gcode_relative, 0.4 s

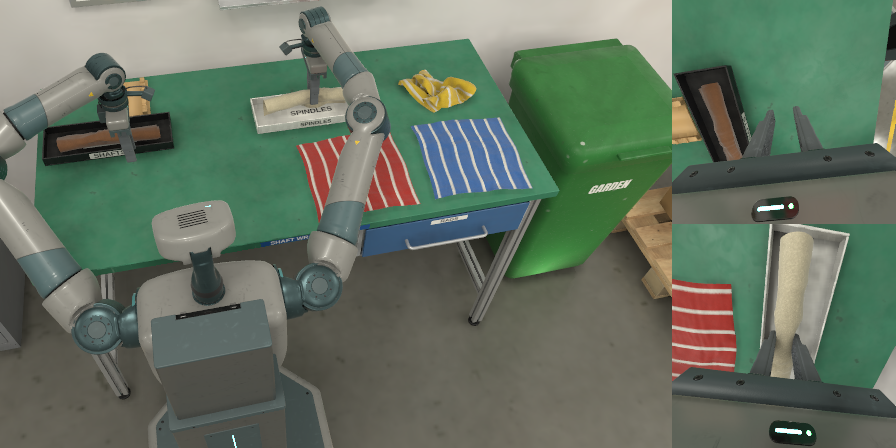R 739 -376 938, 0 0 -100, 100 0 0, 26. L 558 151 991, 0 -1 -100, -100 0 0, 34. Base. Camera -653 -50 2195, 58 -18 -80, -23 -97 5

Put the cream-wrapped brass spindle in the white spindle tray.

T1 G91 G1 X6.8 Y-5.1 Z-3.3 A0.0 B0.0 C0.0 S16.7
